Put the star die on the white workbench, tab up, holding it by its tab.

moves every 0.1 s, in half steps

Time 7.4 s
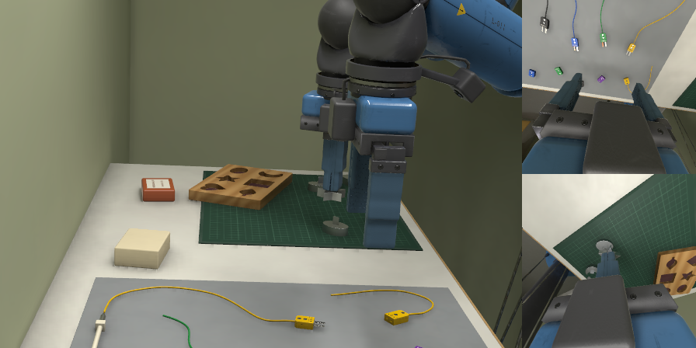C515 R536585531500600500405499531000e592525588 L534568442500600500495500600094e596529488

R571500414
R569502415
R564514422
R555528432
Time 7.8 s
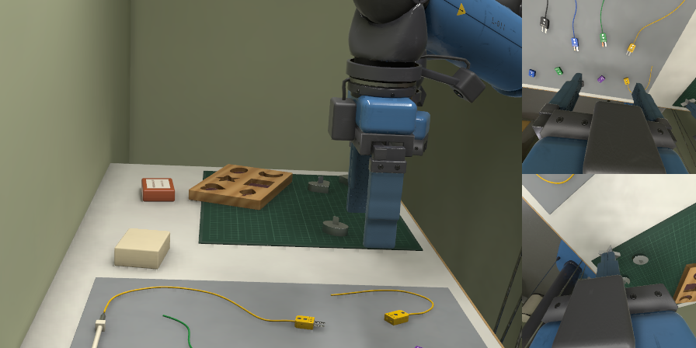C515 R551587512500600501405499531000e597521577 L534568442500600500495500600094e596529489

R536536458
R514534483
R503520497
hold
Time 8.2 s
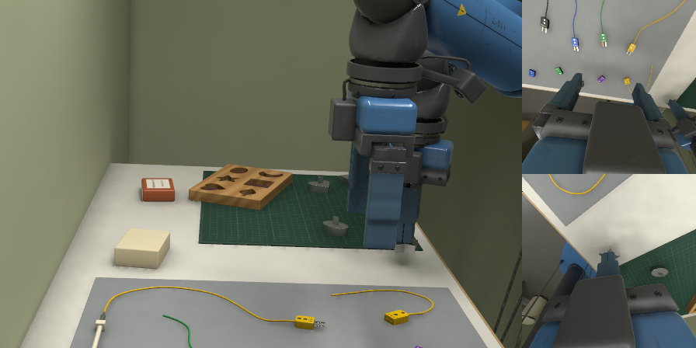C515 R556593506500600500405500531000e598517572 L534568442500600500495500600094e596529488

R499500503
hold
R500502500
R500510500
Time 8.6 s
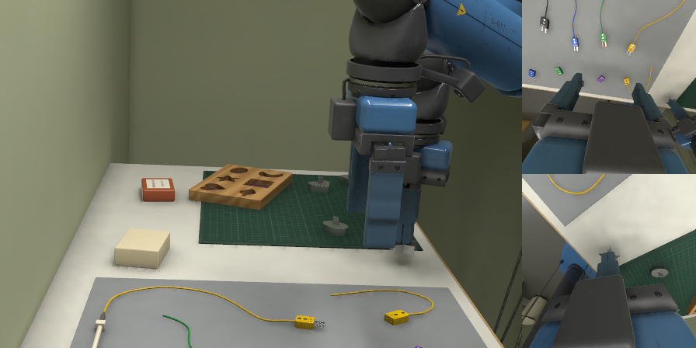C515 R556594506500600500405500531000e597517572 L534568442500600500495500600094e596529488

R500518500
R500518500
R500514500
R500508500
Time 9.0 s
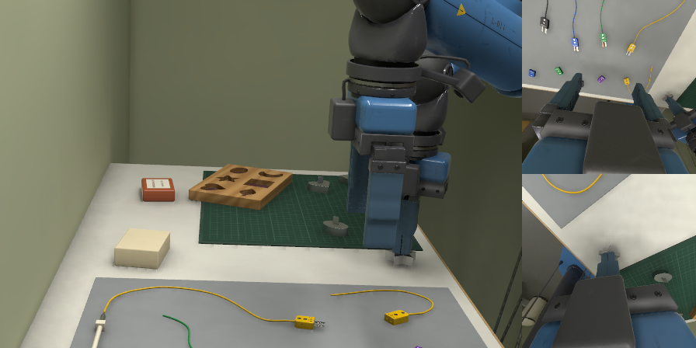C515 R556598506500600500405500531000e597516571 L534568442500600500495500600094e596529488

hold
hold
R500500500500500500534
hold
hold
